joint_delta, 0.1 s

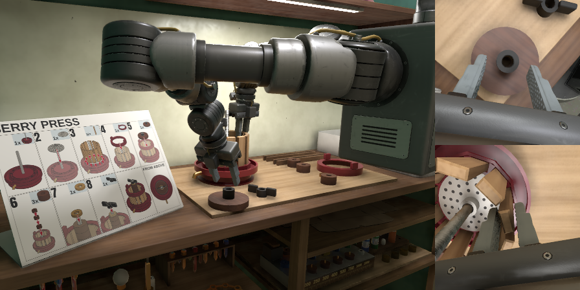R joints 108 -12 -119 56 -69 28 -22, 622 18 955, 9 1 -100, 5 -100 0, 21. L joints 98 63 -111 132 -48 -5 -95, 418 254 889, 17 -45 -88, -94 -35 0, 54. Torso joints 692. Base. Camera -278 831 1169, 77 -60 -20, -61 -79 2

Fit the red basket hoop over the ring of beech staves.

R506500501500496505498500
